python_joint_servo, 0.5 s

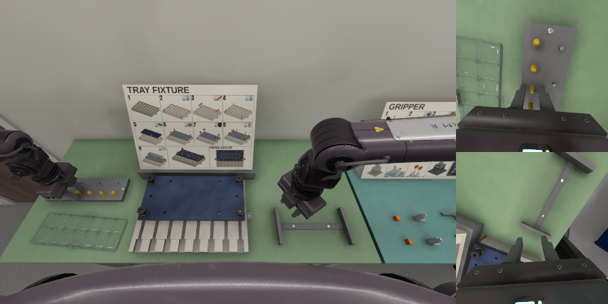R joints 105 51 -120 135 -70 -6 49, 320 -180 137, 0 0 -100, -86 -52 0, 38. L joints 84 76 -114 75 -61 6 1, 408 551 33, -1 0 -100, 100 0 -1, 26. Torso joints 823. Base. Head 0 54. Camera 129 2 674, 58 0 -81, 0 -100 0
right.servo_j([1.834, 0.890, -2.088, 2.355, -1.230, -0.099, 0.863])
right.gripper.move(0.038)
left.servo_j([1.457, 1.331, -1.983, 1.314, -1.061, 0.099, 0.012])
left.gripper.move(0.026)
torso.move(0.823)
base.move(0.000, 0.000, 0.000)
head.move(0.000, 0.943)

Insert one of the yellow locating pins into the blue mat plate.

right.servo_j([1.834, 0.891, -2.089, 2.355, -1.230, -0.100, 0.863])
left.servo_j([1.472, 1.342, -1.974, 1.327, -1.082, 0.093, 0.014])
left.gripper.move(0.000)
